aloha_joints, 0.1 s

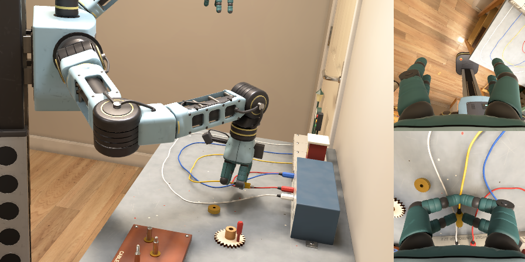R joints 21 77 -16 104 81 -99 -41, 413 -433 33, -3 2 -100, 52 86 0, 0, tips 19 -4 109, 19 7 109, -19 11 108, -19 -11 108. L joints 139 6 -134 37 -34 111 -68, 530 153 377, 0 0 -100, 0 -100 0, 112, tips 19 66 131, 19 -66 131, -19 -66 131, -19 66 131. Torso joints 637. Base. Camera -19 -1430 582, 29 89 -36, 96 -28 9
[2.426, 0.100, -2.345, 0.651, -0.592, 1.930, -1.185, 1.00, 0.019, 0.066, 0.131, 0.019, -0.066, 0.131, -0.019, -0.066, 0.131, -0.019, 0.066, 0.131, 0.362, 1.344, -0.286, 1.818, 1.409, -1.723, -0.717, 0.00, 0.019, -0.004, 0.109, 0.019, 0.007, 0.109, -0.019, 0.011, 0.108, -0.019, -0.011, 0.108, 0.637, 0.000, 0.000, 0.000]

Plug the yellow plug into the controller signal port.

[2.425, 0.098, -2.345, 0.649, -0.592, 1.930, -1.185, 1.00, 0.019, 0.066, 0.131, 0.019, -0.066, 0.131, -0.019, -0.066, 0.131, -0.019, 0.066, 0.131, 0.385, 1.398, -0.254, 1.656, 1.442, -1.744, -0.922, 0.00, 0.019, 0.009, 0.097, 0.019, -0.014, 0.089, -0.019, -0.006, 0.092, -0.019, 0.006, 0.092, 0.637, 0.000, 0.000, 0.000]
